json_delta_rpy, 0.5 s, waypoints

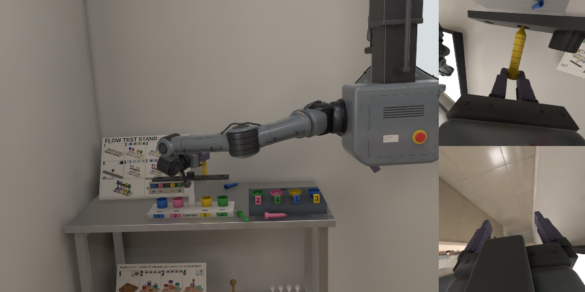R 214 -22 145, -11 -57 -81, 98 -18 0, 94. L 190 668 232, 82 -58 -6, 58 82 0, 24. Camera -1440 618 606, 98 -1 -20, -2 -100 -5

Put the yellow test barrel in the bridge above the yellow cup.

{"left": {"position": {"x": -0.2, "y": 0.3, "z": -34.2}, "rotation": {"roll": 0.0, "pitch": 0.1, "yaw": 0.0}, "grip": 0.21}}
